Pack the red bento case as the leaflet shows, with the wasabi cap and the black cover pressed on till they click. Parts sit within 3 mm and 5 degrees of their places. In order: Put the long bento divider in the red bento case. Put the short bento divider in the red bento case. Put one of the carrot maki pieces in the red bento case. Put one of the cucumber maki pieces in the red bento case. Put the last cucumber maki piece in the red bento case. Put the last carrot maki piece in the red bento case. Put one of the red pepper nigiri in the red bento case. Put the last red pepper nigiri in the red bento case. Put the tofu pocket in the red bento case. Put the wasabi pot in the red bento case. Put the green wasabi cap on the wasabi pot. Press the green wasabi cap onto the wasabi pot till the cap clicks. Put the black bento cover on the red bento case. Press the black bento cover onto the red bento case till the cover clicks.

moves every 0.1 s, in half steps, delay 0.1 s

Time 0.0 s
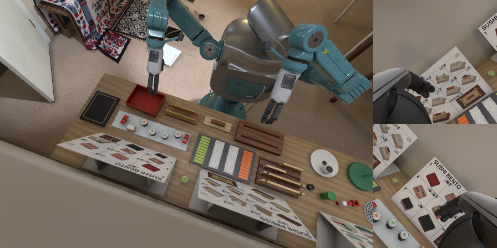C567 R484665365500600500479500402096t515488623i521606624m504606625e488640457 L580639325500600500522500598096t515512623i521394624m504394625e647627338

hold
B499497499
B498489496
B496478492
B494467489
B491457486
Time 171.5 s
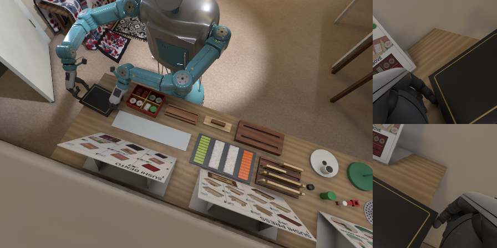C567 R375739391534593485459500409033t518514624i514581625m506543574e377704492 L423739375487599506541500591032t513486624i516421625m506456574e511688378

R506500517 L496498483t502502501i499498501m500500501
R505500510t498500500i501499500m500500501 L495500490i499494501m500500502
Lt501512501
Lt501508501
Lt501505500
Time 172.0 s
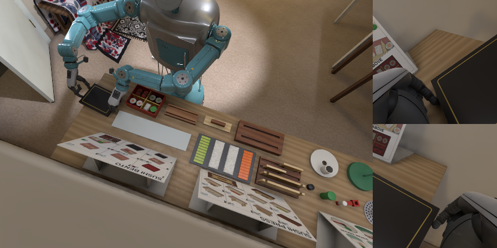C567 R376739394534593485459500409031t516515624i515579626m506543574e377702495 L422739373487599506541500591032t515486624i515421626m506456574e511688378

Lt501503500
Lt501501500
Lt501500500
R500500500500502500500 L498500499t501499500
R503500499 L494500498498502499500t501498500
R506500500501504498500 L490500498499504497500t501497500
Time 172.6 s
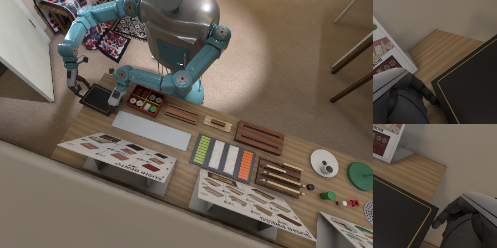C567 R376739394534593485459500409032t516514624i516579626m506543575e377702495 L422739373487599506541500591036t515489625i515421626m506456574e511688378

R507502498499504497500 L490500498501504498500
R507494498e497492503 L492492499t501496500
R507484498500500500500 L496482500500502500500
R504464500500500500500i500499500 L497464503t504495500
R504448500i501499500 L497448503
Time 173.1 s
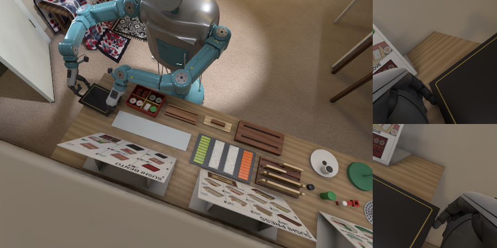C567 R377737394534593484456500410032t515515624i514580625m506543575e376701496 L421737372489599506543500590035t513488624i515420626m506456574e510687379

R507436498 L499436502e500462496
R511432498t501499501 L506432502t505496499e505458493
R533444498 L527442502
R565466497 L559466501499498502500t506496499i501501499
R590486494499498502500t502499500 L584486500499498504500t506497500
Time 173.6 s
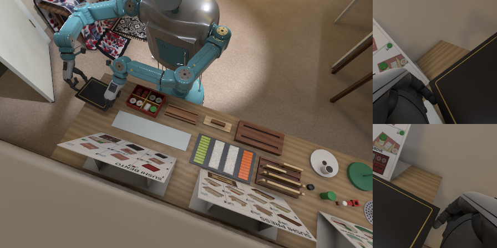C567 R381722394533593483456500410032t514514625i514580625m506543575e375697494 L425722372488599505544500590032t513485624i515420626m506456574e512679376

R601494494i502498500 L594496500
R603498494497496501500 L597500498501498503500t507497501i501501500e584502459
R603500494497496501500 L597502498501498503500e586500464
R605500493497496501500i502498500 L597502498499498502500e588502471
R605500493t502499500 L597502498499498502500t507497500e588506478
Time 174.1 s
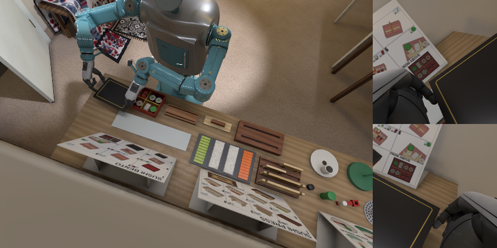C567 R405721392531593483457498410032t514514625i515580625m506543575e376701489 L450722371485599504543503590032t514485624i516421625m506456574e534680365

R605498495499496502500 L596502500i500501501e589504485
R605500495i502498500 L596504500501498503500t507498500e592504490
R605500495497496501500t503499500 L596502500
R605500495 L594502500499498502500
R588504495i502497500 L577506499499498502500
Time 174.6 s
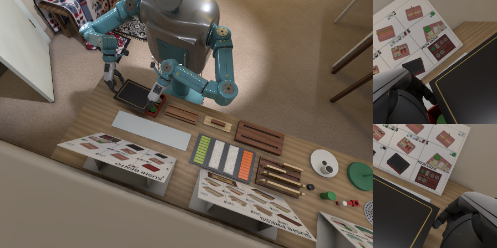C567 R431721391529594482458496409032t515514624i515580625m506543575e381710473 L476723371483599503542504591032t515486624i515421626m506456574e559682362

R561514498500496500500 L551516500499498502500
R535516498t503500500 L525516503t507497500
L506508502
Li500500499
Lt508497500
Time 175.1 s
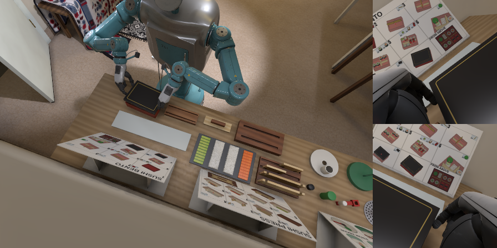C567 R441724391529594482459495409032t515514624i515580625m506543575e387715463 L486726371483598502541505591032t514486624i515421625m506456574e572684363

Rt503500500
R508506501 L499502504
R508514501500494500500 L501510509501496503500
R508516501 L501514509
R506512500 L498512506
R504508500 L495506502500498500500
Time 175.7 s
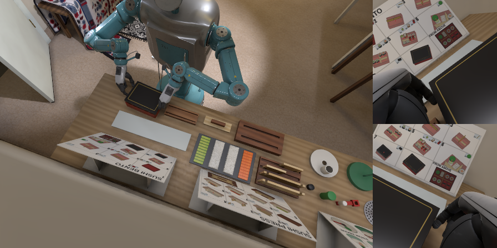C567 R441726391529594483460495408032t515514624i515580625m506543575e387715464 L487728372482598502540505592032t515486624i515421625m506456574e573685364

R501504498i502497501 L492502499i500500501
R497502497 L490500498i501499501
R495500496 L488500498t509497500
R496504499500498496500t503500500 L490498498501498498500
R499508497504498489500i502497500 L492498499505498493500e480486497
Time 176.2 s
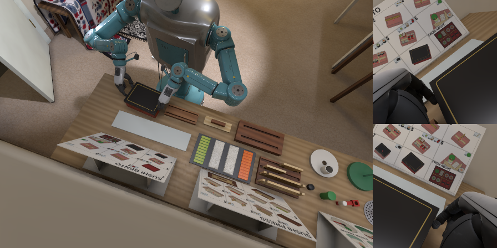C567 R439727391529594483460495408032t516514624i515579626m506543575e386715466 L485729371483598503539505592032t515486624i516421626m506456574e571686363

R501512498504498489500 L492500499505500491500
R503514499503498493500 L496504500504500495500
R506514502i502498499 L497506501
R506510500 L499508502
R503506503 L503504499t507497500i499500500
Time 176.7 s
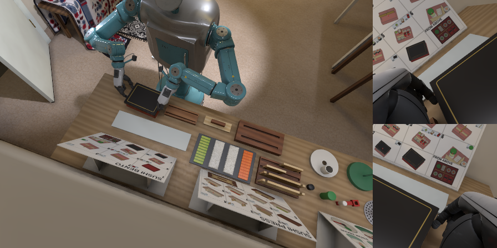C567 R439730391534593485461500408032t516514624i516579626m506543575e386716469 L485730371488599505540500592033t516486625i516420626m506456574e569684363

R496502505t501501501 L510500497
R491498507i501498500 L513496494
R489494506t499500500i499499500 L513494494t503497499
R492482505i498502500 L508482495t499499500
R495468502t498500499 L505468498t494502500
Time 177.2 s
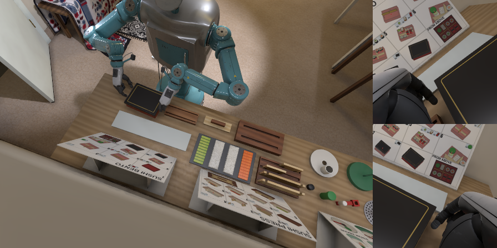C567 R437730392535593486461500408030t517515625i517577625m506543575e385716471 L488729370487599505539500592030t522483624i515420626m506456574e572684363

R498468499 L502470501
Rt499500500 L500484500t495502500
hold
hold
R503500499501500503500 L497500501
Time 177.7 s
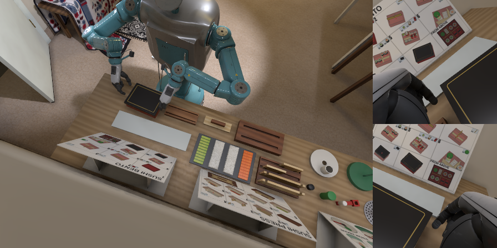C567 R437725392535593485461500408032t515514624i515579625m506543575e384713469 L488724370487599505539500592032t516485624i515420626m506456574e573682363

R515500493505502508500 L485502505
R527500487507502515500 L471502508501502503500
R535502481509502523500 L464504510
R537502482510502525500 L464504510500502504500e467500496
R528506487508502518500 L473510509
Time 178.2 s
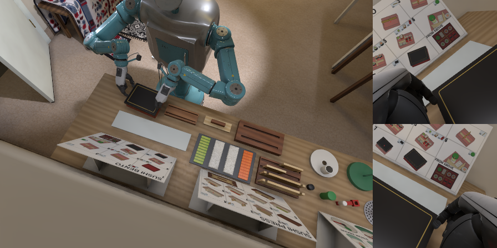C567 R442725389523597490460500408032t515514624i515579625m506543575e388713458 L482725372486599506540500592032t516485624i515420626m506456574e567683362

R517512494505500510500 L483514504501500503500
R507516498 L492516503
R503514499 L499512504
R502518501 L501516503
R501520503 L501520503t501501500
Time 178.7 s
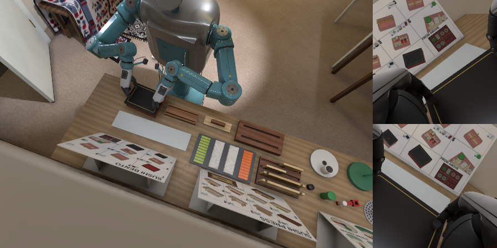C567 R445727388516598493460500409032t514515624i515579625m506543575e393713450 L479727373484599506540501592031t514485624i515420626m506456574e564684362

R501522503 L501522503
R499524502e496506509 L501524503
R499526502t501498501e496506509 L501526503t502502501i501501500
R500524500e498508510 L501524503t502503501i501502499
R500520500t501497501e500506506 L500520500
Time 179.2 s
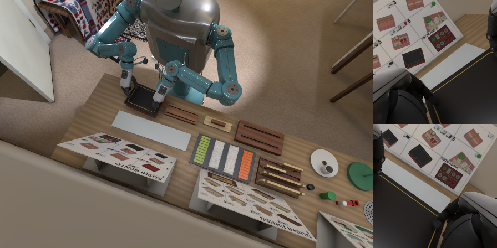C567 R445727388516598493460500408031t515516624i515580625m506543575e392713450 L479727373484598506540501592031t514484624i515419626m506456574e564684362

R499514497 L500514500
R499508497i499500501 L498508499t502504501i500501500
R499502497 L498502499
R500502500t502498501 L500500500t503504501
Li500499501
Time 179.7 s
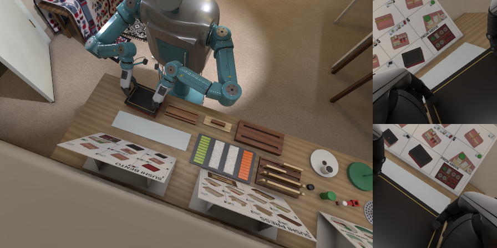C567 R445727388516599494460500408032t515513625i515577626m506543575e392712449 L479727373485599507540499592032t515486624i515422625m506456574e564684362

Rt501500500i500502500
R500502500
R500500500 L500498500t500501500
R497482503t500500499e491478496 L503480499t499500500
R492460505e479454492 L508460495t499499500
R477444510t499501500e465434502 L523446490t499498500
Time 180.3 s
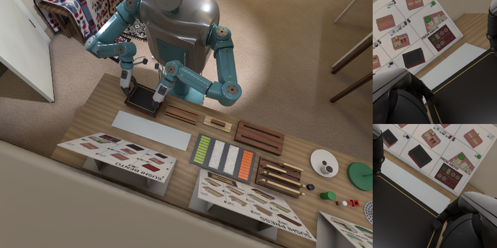C567 R445725388516599493460500408033t516513625i515580626m506543575e391711449 L479725373485599507540500592035t517488625i515420626m506456574e564683362

R462440515e454424519 L539440483
R448440523e453426540 L552438477t499498499
R441442527e459444551 L558442473
R448452523 L552454477
R461466517 L539468483
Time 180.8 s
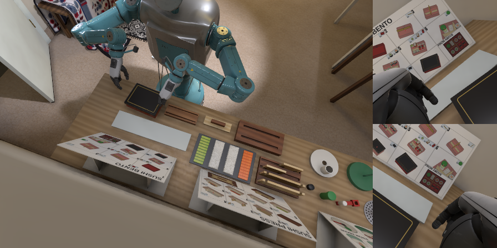C567 R434710393516598493460500409032t515514625i515580626m506543575e381694455 L490710368484599507540500592032t515485624i515421626m506456574e576675364

R479482509 L519482490
L506494496
hold
hold
hold
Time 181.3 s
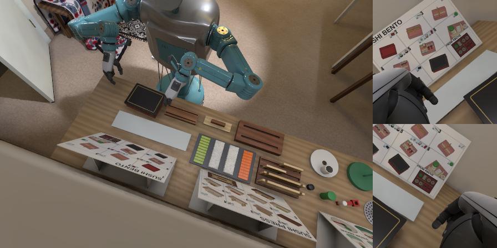C567 R429705395516598493460500408032t515514625i515580626m506543575e378691460 L495705366484599507540500592032t515485624i515421626m506456574e582673366

hold
hold
hold
hold
hold
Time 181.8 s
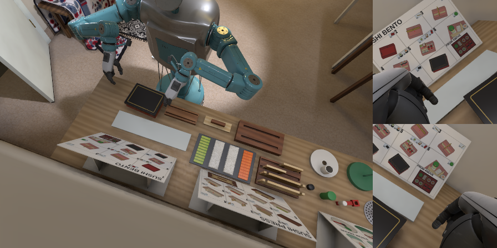C567 R429705395516598493460500408032t515514625i515580626m506543575e378691460 L495705366484599507540500592032t515485624i515421626m506456574e582673366

done
